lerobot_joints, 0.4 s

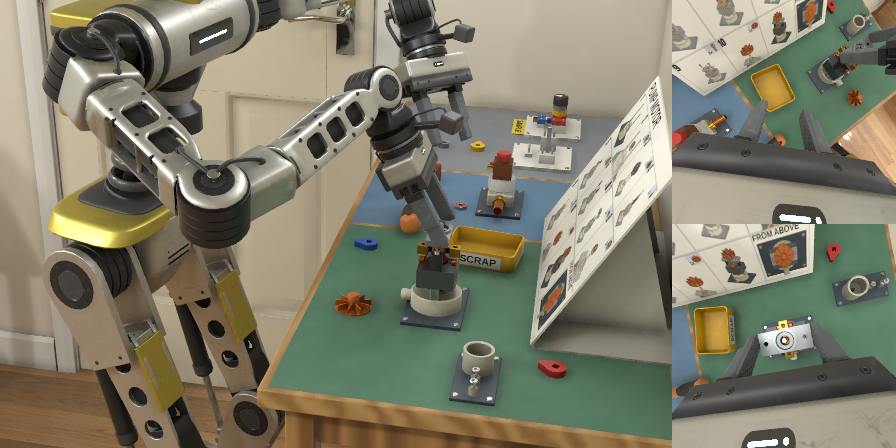R joints 67 24 -68 106 -133 92 58, 495 -38 131, 47 11 -87, 23 -97 0, 71. L joints 100 64 -96 130 -105 61 37, 429 165 185, 46 -30 -84, -55 -84 0, 46. Torso joints 426. Base. Camera 944 -1324 753, -39 82 -42, 90 43 1
{"right_j1.pos": 67.1, "right_j2.pos": 23.9, "right_j3.pos": -68.5, "right_j4.pos": 106.3, "right_j5.pos": -133.1, "right_j6.pos": 92.0, "right_j7.pos": 58.3, "right_grip.pos": 65, "left_j1.pos": 99.7, "left_j2.pos": 64.3, "left_j3.pos": -96.4, "left_j4.pos": 130.0, "left_j5.pos": -104.6, "left_j6.pos": 61.4, "left_j7.pos": 37.4, "left_grip.pos": 41, "t1.pos": 426.3, "forward.pos": 0.0, "left.pos": 0.0, "turn_left.pos": 0.0}

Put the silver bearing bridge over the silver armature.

{"right_j1.pos": 66.1, "right_j2.pos": 24.2, "right_j3.pos": -69.1, "right_j4.pos": 106.2, "right_j5.pos": -134.0, "right_j6.pos": 91.0, "right_j7.pos": 58.4, "right_grip.pos": 56, "left_j1.pos": 99.7, "left_j2.pos": 64.3, "left_j3.pos": -96.4, "left_j4.pos": 130.0, "left_j5.pos": -104.6, "left_j6.pos": 61.4, "left_j7.pos": 37.4, "left_grip.pos": 41, "t1.pos": 426.3, "forward.pos": -0.2, "left.pos": 0.0, "turn_left.pos": 0.0}
